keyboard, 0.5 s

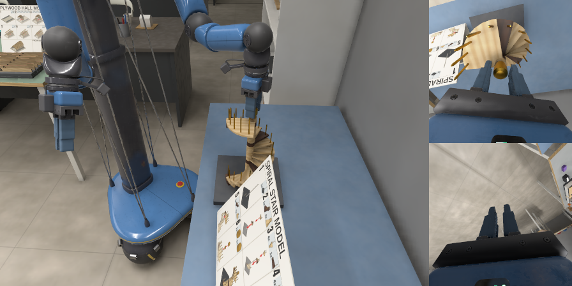R -352 425 515, -8 87 -49, 73 -28 -62, 16. L 111 494 756, 1 100 -1, 44 0 90, 36. Base. Camera 1544, -1 64 77, 100 2 0

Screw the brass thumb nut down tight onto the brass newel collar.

L> q60
